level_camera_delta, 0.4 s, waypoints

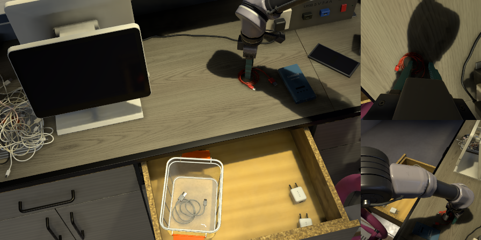R 153 1185 996, 0 100 0, 24 0 97, 42. Camera 1365, -5 83 56, 100 6 0

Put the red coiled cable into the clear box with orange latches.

R499500500500500500458
